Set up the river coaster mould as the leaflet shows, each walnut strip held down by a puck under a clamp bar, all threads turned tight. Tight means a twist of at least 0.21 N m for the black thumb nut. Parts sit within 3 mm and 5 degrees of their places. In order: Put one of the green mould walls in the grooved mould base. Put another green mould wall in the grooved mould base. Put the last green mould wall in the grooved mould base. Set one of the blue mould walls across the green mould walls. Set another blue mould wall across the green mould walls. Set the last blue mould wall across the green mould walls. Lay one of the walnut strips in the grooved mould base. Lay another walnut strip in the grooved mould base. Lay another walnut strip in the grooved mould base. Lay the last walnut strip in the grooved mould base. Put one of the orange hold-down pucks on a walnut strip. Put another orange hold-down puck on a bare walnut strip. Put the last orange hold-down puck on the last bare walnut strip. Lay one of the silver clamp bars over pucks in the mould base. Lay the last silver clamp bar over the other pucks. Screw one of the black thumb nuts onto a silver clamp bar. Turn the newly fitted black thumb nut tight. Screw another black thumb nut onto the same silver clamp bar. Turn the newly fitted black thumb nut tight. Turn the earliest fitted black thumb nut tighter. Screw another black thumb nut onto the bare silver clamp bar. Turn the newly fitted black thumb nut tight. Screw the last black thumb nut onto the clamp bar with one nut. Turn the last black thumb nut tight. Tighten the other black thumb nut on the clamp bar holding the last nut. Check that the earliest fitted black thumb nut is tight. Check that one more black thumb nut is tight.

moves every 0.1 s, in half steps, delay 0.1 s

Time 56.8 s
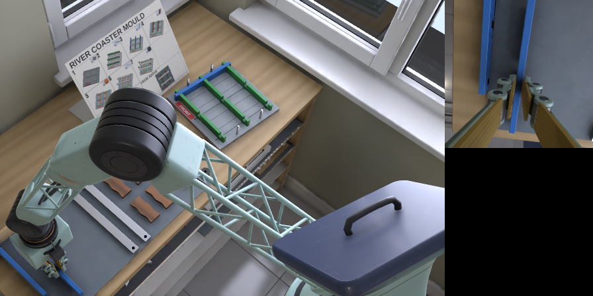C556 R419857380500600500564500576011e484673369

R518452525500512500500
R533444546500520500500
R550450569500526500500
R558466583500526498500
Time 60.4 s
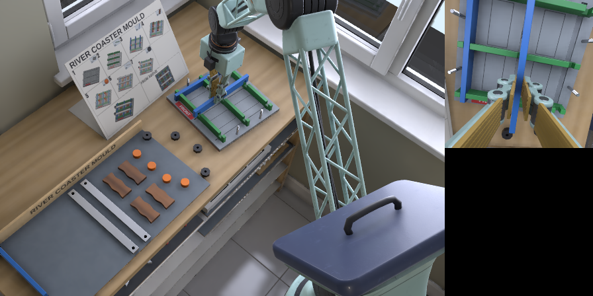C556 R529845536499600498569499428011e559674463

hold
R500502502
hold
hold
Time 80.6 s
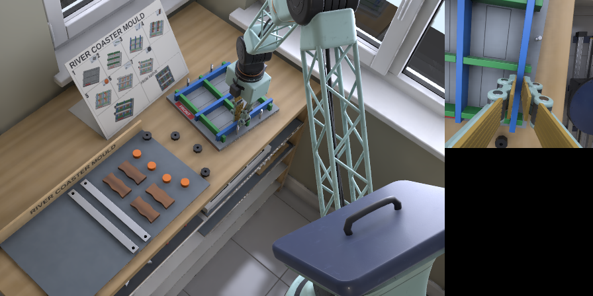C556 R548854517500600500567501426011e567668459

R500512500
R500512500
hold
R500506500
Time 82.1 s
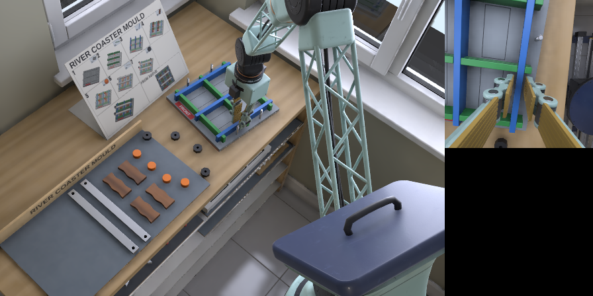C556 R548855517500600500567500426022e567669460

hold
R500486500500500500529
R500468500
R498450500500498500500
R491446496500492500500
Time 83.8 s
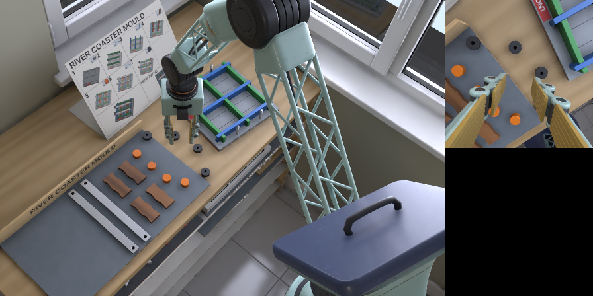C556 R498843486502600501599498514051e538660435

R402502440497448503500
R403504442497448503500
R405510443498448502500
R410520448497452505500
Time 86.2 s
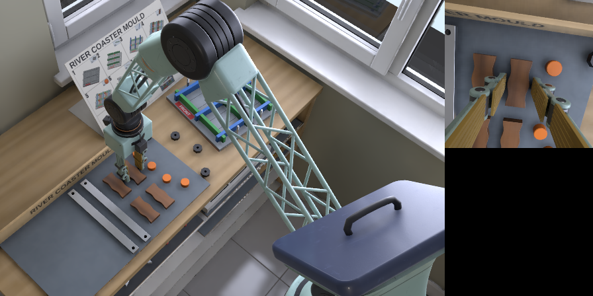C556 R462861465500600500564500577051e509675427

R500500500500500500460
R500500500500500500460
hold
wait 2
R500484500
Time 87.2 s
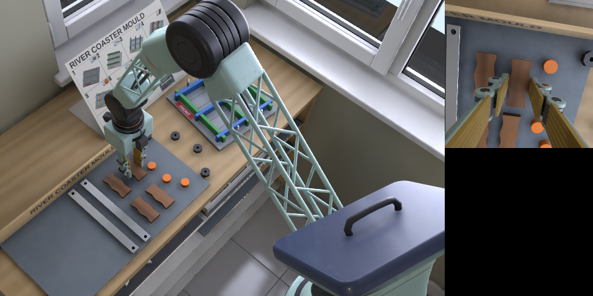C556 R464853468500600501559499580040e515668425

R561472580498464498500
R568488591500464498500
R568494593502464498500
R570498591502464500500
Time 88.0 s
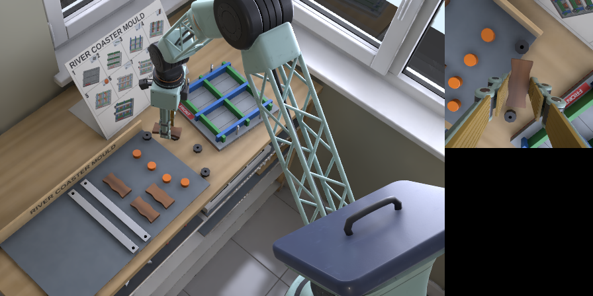C556 R492847504499600499510501600040e536670446

R570502593503464497500
R570500591504464499500
R568500591504464499500
R570502593504464499500
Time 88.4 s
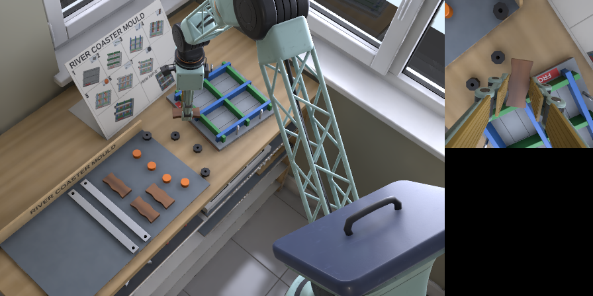C556 R506847523499600499483501598040e546675457

R570502593503464497500
R570500591504464499500
R567500589504464499500
R567500587504464499500
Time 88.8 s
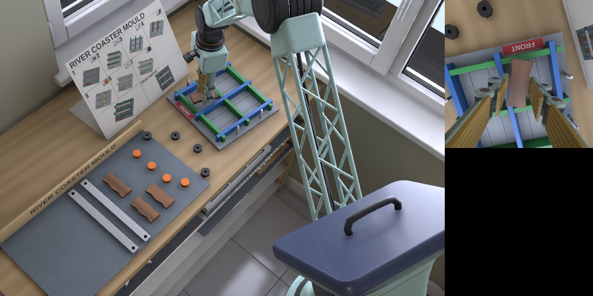C556 R521847543499600499457501590040e555681467

R562502582503468497500
R553506570503474497500
R541508554504478499500
R526512535504484499500
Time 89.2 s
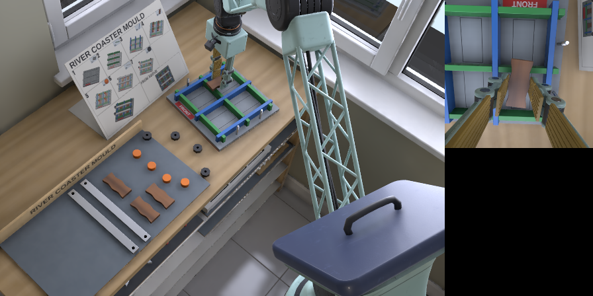C556 R532847558500600498439501579040e561686474

R515514519504490499500
R504510507
hold
hold
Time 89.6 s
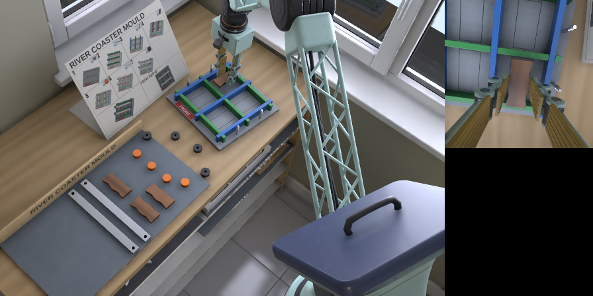C556 R536850563500600500433500574040e563689476

hold
R500508500
R502516500
R502522500
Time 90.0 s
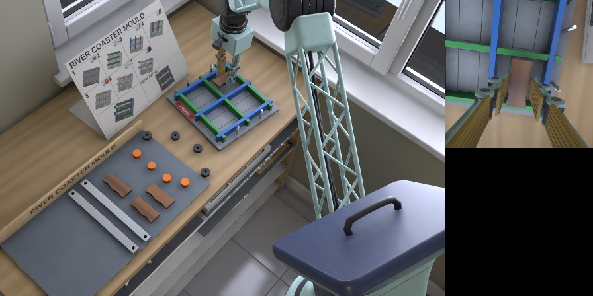C556 R536850563500600500433500574040e563690477

R500524500
R500524502
R500524500
R500520500
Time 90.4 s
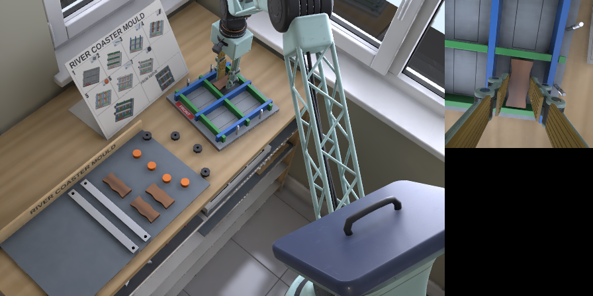C556 R536855563500600500433500574040e562692479

R500516500
hold
R500502500
hold
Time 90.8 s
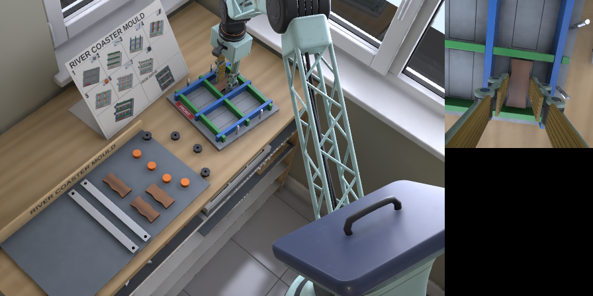C556 R536858563500600500433500574040e562694480

hold
R500500500500500500510
hold
hold
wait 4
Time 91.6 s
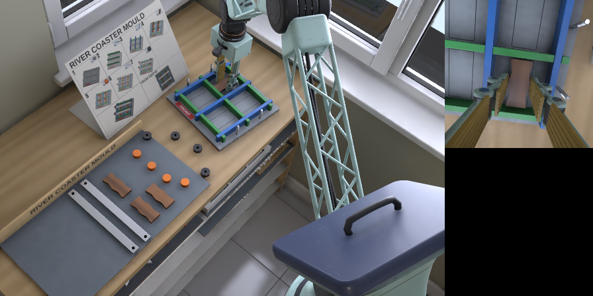C556 R536858563500600500433500574050e562694480

hold
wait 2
R500484500
R500466498
R495452489500506500500
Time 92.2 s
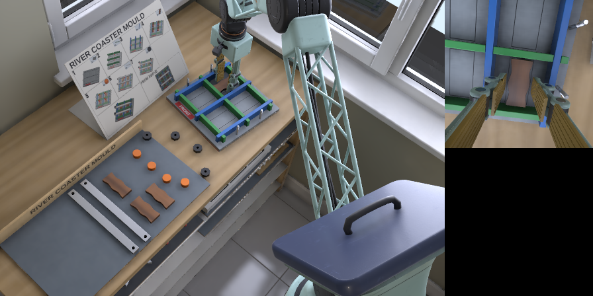C556 R536855563500600500433500574050e562692478

R488452474500512500500
R475464444500522500500
R463480416498530500500
R457496401498532498500
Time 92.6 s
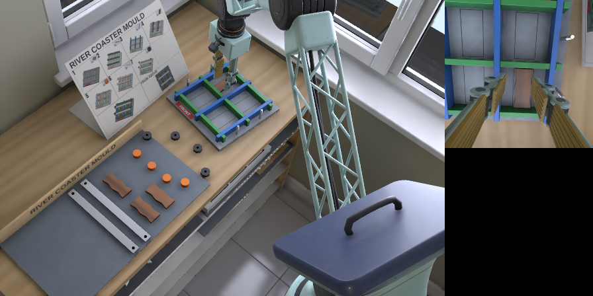C556 R531848552499600501445499583050e560682470

R456498397498534498500
R456500397498536498500
R456500395496534501500
R454500398496534501500
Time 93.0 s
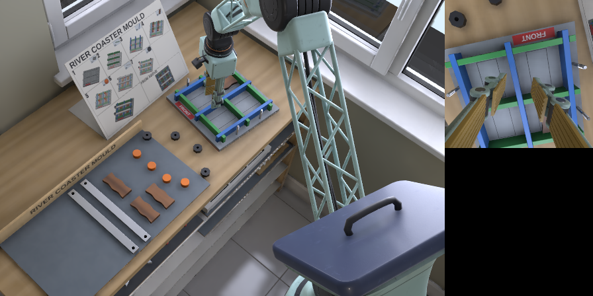C556 R523848533500600502465498594050e555675462

R456498397496534501500
R456498397496534501500
R456500397496534501500
R454500398496536501500
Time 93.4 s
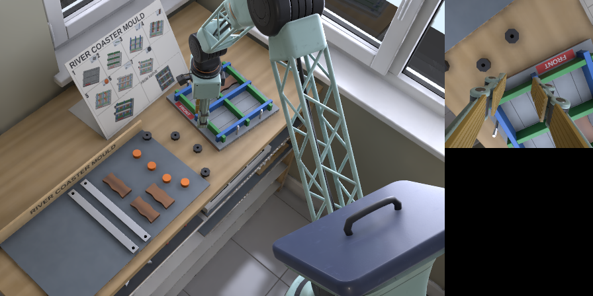C556 R514847511500600502489498599050e548667451

R456502395494536499500
R456502395494534501500
R454500398496534501500
R454498398496534501500
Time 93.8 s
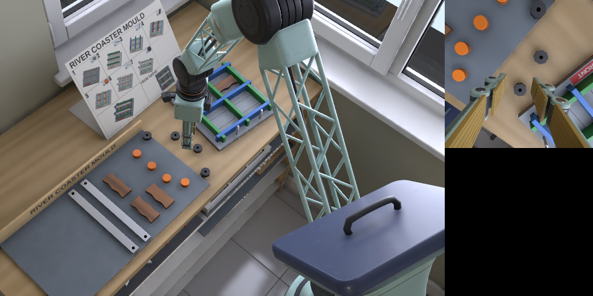C556 R504847486500600502519498598050e539661437

R454500398496534501500
R456500395496534501500
R456502397496534501500
R457502401494534501500
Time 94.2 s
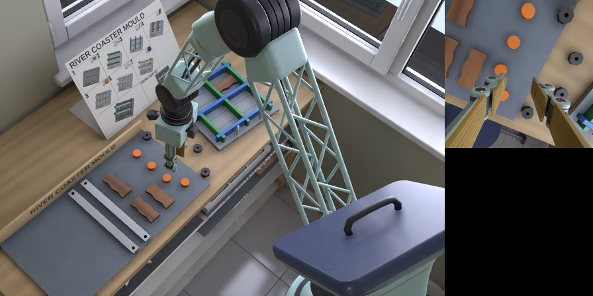C556 R494848464501600502543498590050e530657424

R459504409494532501500
R464512424496526501500
R474520440496520501500
R484524465497516503500
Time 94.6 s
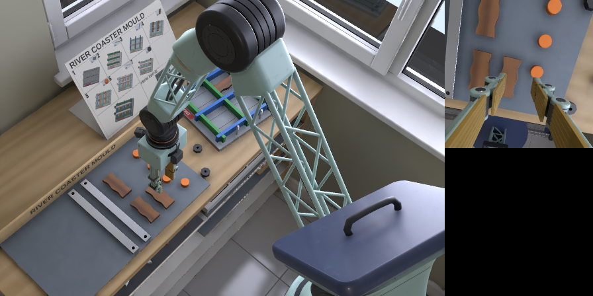C556 R487850447501600502560498580050e523657416

R492522481497510503500
hold
hold
R500500500
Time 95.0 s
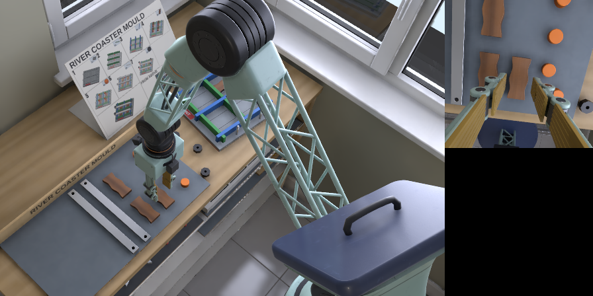C556 R486853445500600501564499577050e521659416

R498502500
hold
hold
R500510500
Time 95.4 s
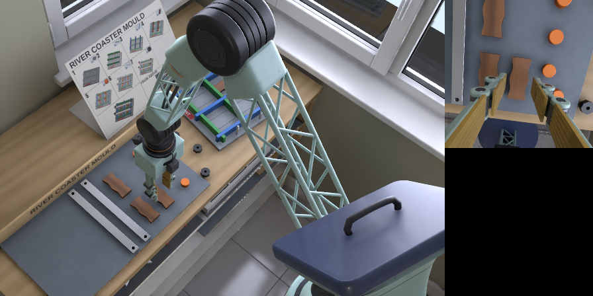C556 R486853445500600500564500577050e521659416

R500520500
R500530502
R502532502
R500526500
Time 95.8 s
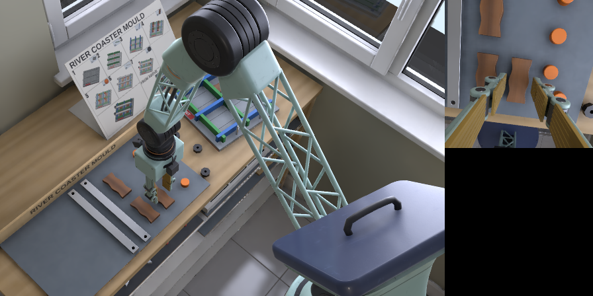C556 R486858445500600500564500577050e518663419

R500518498
R500508498
hold
hold
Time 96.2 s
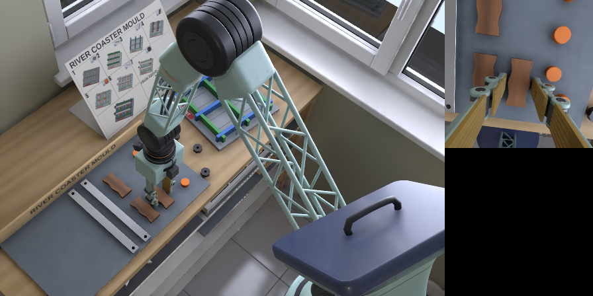C556 R486861445500600500564500577050e516665421

hold
R500500502500500500460
R500500502500500500460
R500500500500500500460
R500500498500500500460
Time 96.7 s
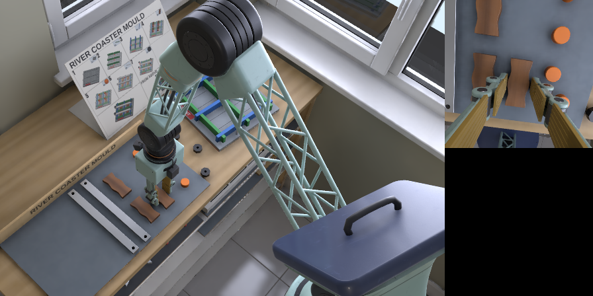C556 R486861445500600500564500577041e516665421

R500500500500500500490
R500500500500500500490
R500500500500500500490
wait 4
R500484500
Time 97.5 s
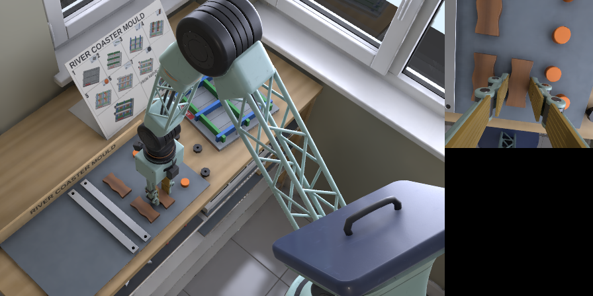C556 R486861445500600500564500577040e516665421

R501464504500498500500
R511442514500488500500
R523434530500476500500
R541438554498470498500
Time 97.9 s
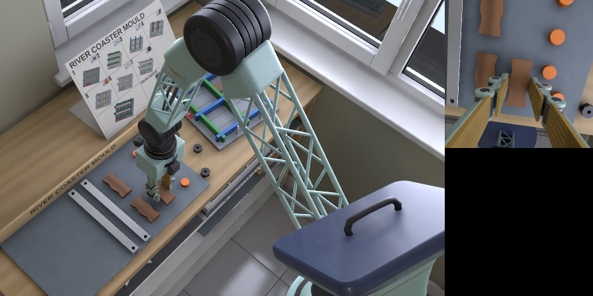C556 R488852447500600501559500581040e524657417

R555454578500466498500
R561474591500464498500
R564484594502464498500
R568492593502464498500
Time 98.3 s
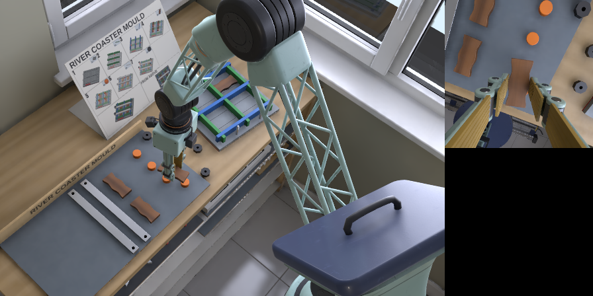C556 R497843461499600499539501592040e535654422

R569498595503464497500
R569500595503464497500
R567502596503464497500
R568502593503464497500
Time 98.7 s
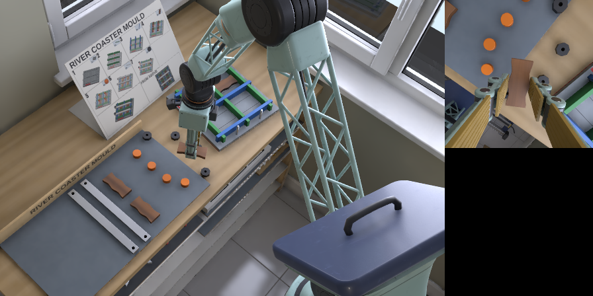C556 R513842483499600498510502599040e548656436

R569502595505464497500
R569502595505464497500
R569502595503464497500
R569502595503464497500
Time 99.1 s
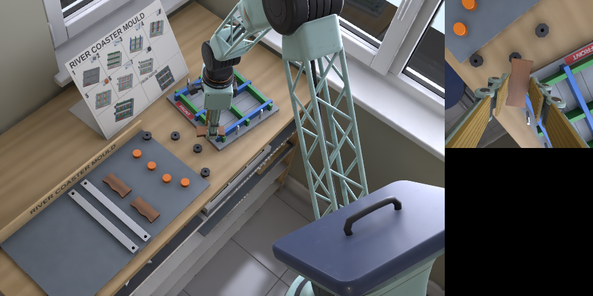C556 R527842503499600499483501599040e557660446

R569502595504464499500
R569502595504464499500
R566504594504464499500
R564508592503466497500
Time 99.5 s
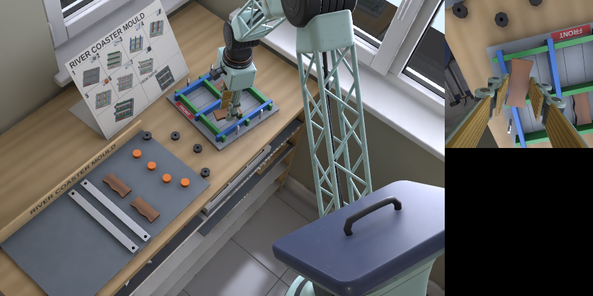C556 R541842522499600498458501591040e567665457

R563512586505468497500
R551522572506472499500
R539528555504476499500
R524530534503484497500
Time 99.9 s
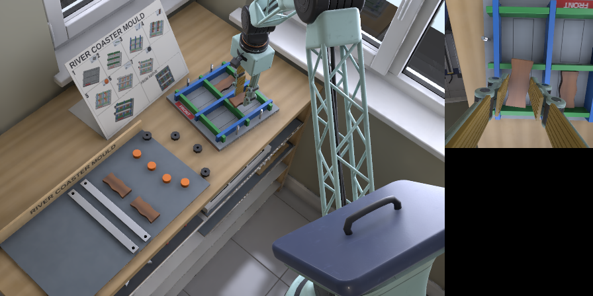C556 R552844537499600498440501580040e572671464

R512528516503490497500
R503516503504494499500
hold
R498500498
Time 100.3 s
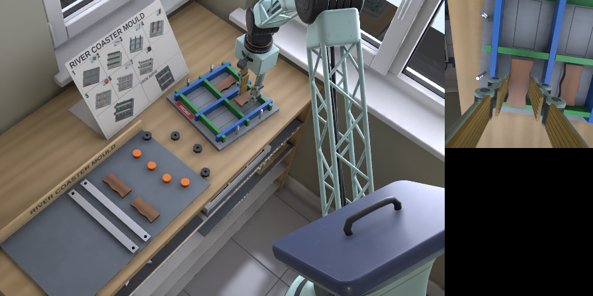C556 R555849542500600499433501574040e574675468

hold
hold
hold
R500508502
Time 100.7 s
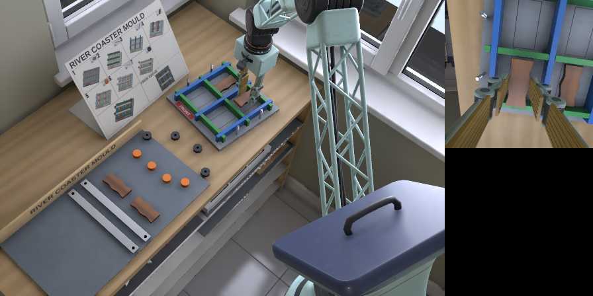C556 R555849542500600500433500574040e574675468

R500516502
R500522500
R500524500
R500526500
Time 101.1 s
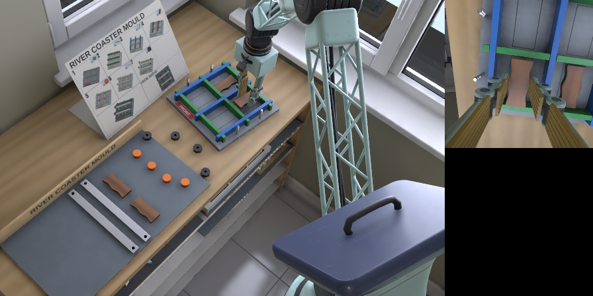C556 R555853542500600499433500574040e573677470

R500526500
R500520498
R500514500
R500508500
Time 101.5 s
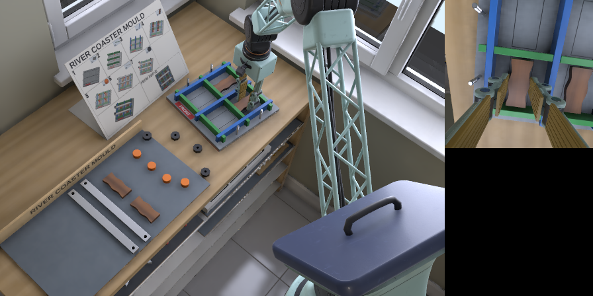C556 R555857542500600499433500574040e573680472

hold
hold
hold
R500502500500498500510
hold
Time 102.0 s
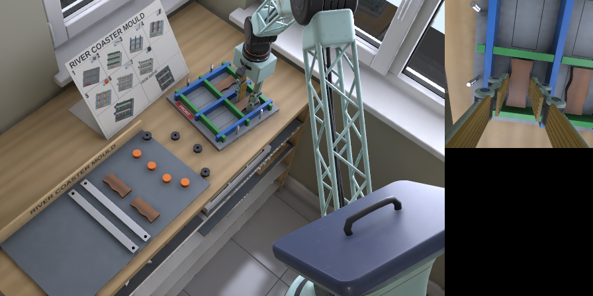C556 R555858542500600500432500574040e573680472

R500502500500500500500
hold
hold
hold
R500484500
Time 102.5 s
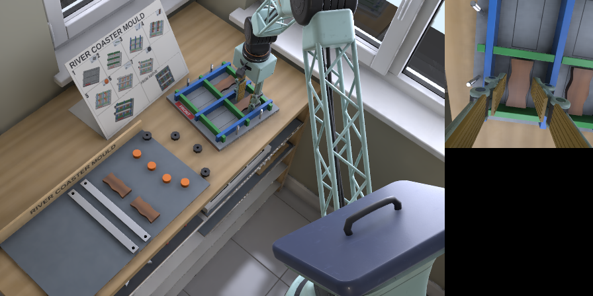C556 R555858542500600500432500574050e572680472

R498466498
R492450494500504500500
R480452486500510500500
R457466463500518500500
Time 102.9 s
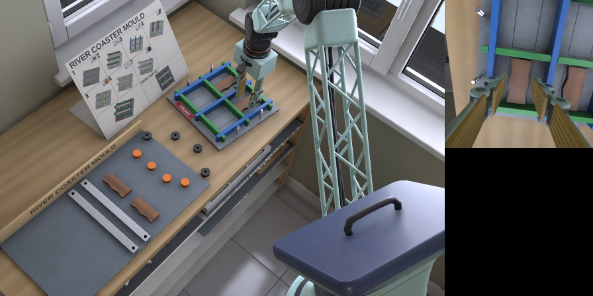C556 R554851541500600500434500575050e572675467

R433482441498526498500
R421494430498532498500
R417500431498532500500
R414500429498532500500
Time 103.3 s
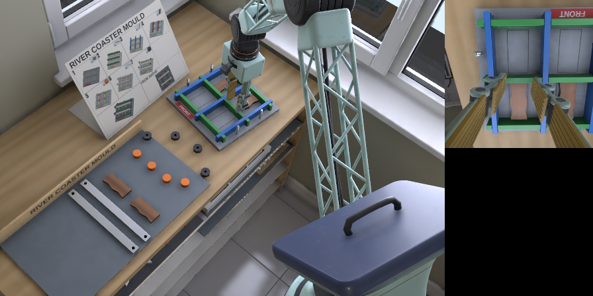C556 R542848531500600500447500585050e565670461

R414500427498532500500
R416500427498532500500
R416498429498532502500
R416502429498532502500
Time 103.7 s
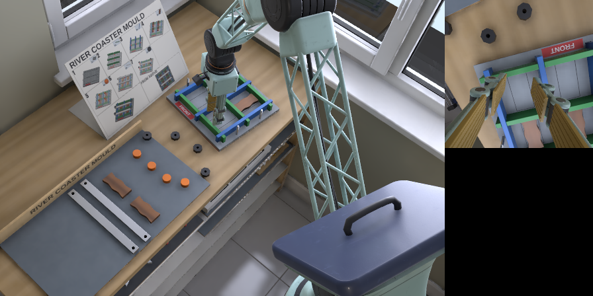C556 R522847514501600501472499596050e550666451

R416500429497532503500
R416500427497532503500
R416500429497532503500
R416500427498532502500
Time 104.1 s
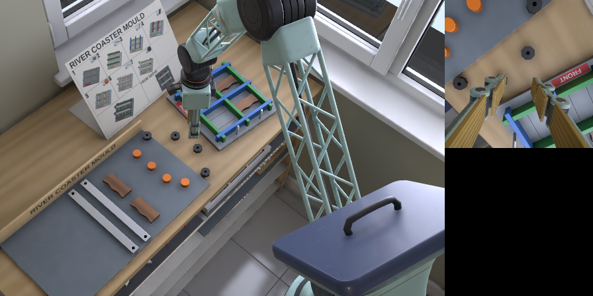C556 R505847498501600501496499600050e539665442

R416500429498532502500
R414500429497532503500
R414500429497532503500
R416500429498532502500
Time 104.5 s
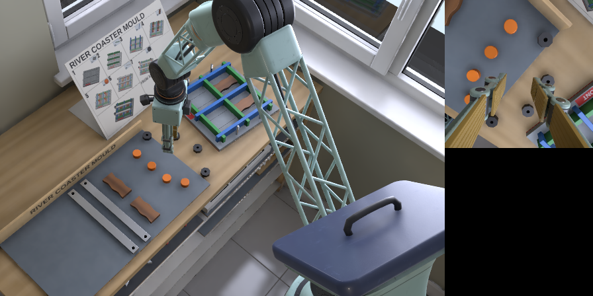C556 R487847483501600501520499598050e527664432

R416500427498532502500
R416500429497532503500
R416502429497530503500
R421502432498530502500
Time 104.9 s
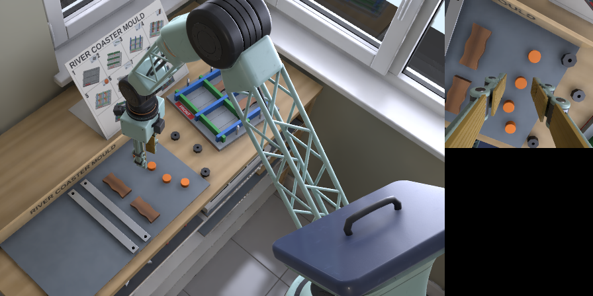C556 R471847470501600501540498591050e519665425

R424506437498528502500
R437512449497524503500
R452520460497520505500
R470522476499514504500
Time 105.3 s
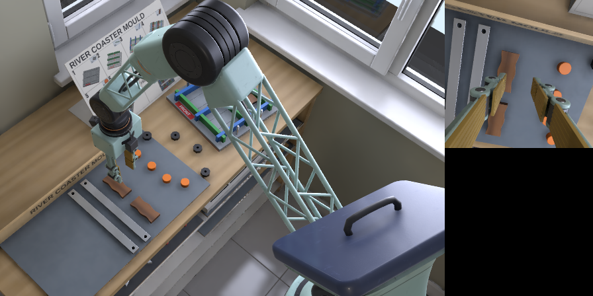C556 R455849455502600501560498580050e508668415

R485520489498508502500
R495514497
hold
hold
